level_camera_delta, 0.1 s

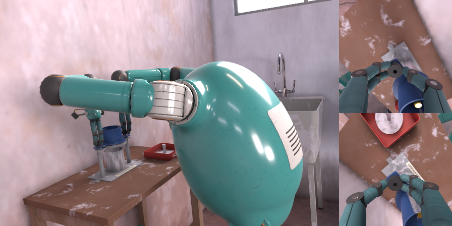R -232 295 1346, -2 100 -2, 37 -1 -93, 25, tips 0 -24 145, 12 18 147, -12 17 147. L -324 294 1194, 0 100 0, -38 0 92, 24, tips 0 22 145, 12 -18 146, -12 -20 146. Base. Camera 454, -2 17 98, 99 10 0

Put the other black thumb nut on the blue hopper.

R500501501500500500505t500498500i500503500m500503500 L500501499500500500504t500501500i500498500m500498500 B500500500
